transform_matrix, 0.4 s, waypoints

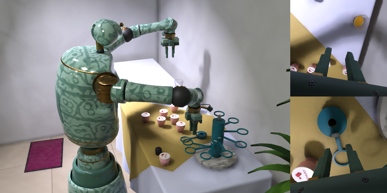R 537 -161 50, 0 0 -100, -2 -100 0, 30. L 595 382 306, 0 -1 -100, 100 -9 0, 30. Base. Camera -75 -1459 928, 23 87 -43, 96 -27 -2
right matrix: 1.000 -0.016 -0.001 0.537 -0.016 -1.000 0.001 -0.161 -0.001 -0.001 -1.000 0.050; gripper: 0.030
left matrix: 0.088 0.996 0.000 0.595 0.996 -0.088 -0.008 0.382 -0.008 0.000 -1.000 0.306; gripper: 0.030
base: 0.000 0.000 0.000

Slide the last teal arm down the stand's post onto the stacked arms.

right matrix: 1.000 -0.003 -0.001 0.535 -0.003 -1.000 0.001 -0.161 -0.001 -0.001 -1.000 0.012
left matrix: 0.088 0.996 0.000 0.596 0.996 -0.088 -0.008 0.382 -0.008 0.000 -1.000 0.306
